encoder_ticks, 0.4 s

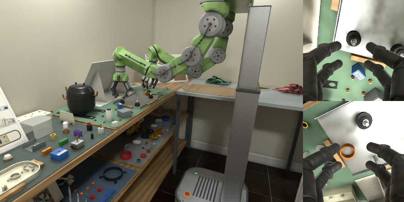R joints -18 5 34 80 119 147 69, 527 -58 908, 13 1 -99, 36 93 6, 43, tips 18 -30 147, 18 30 146, -18 30 147, -18 -30 146. L joints 0 28 14 70 121 147 136, 599 201 893, 0 0 -100, -97 -26 0, 40, tips 18 28 147, 18 -28 147, -18 -28 147, -18 28 147. Torso joints 725. Base. Camera -93 1272 1248, 39 -87 -29, -91 -42 2
1841,2107,2438,2963,3401,3721,2835,43,18,-30,147,18,30,146,-18,30,147,-18,-30,146,2051,2371,2210,2840,3423,3716,3590,40,18,28,147,18,-28,147,-18,-28,147,-18,28,147,725,0,0,2048

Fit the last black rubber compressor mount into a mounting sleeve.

1974,2227,2338,2901,3378,3771,3146,44,18,-30,147,18,30,146,-18,30,147,-18,-30,147,2051,2370,2210,2841,3422,3717,3589,40,18,28,147,18,-28,147,-18,-27,146,-18,28,147,725,0,0,2048
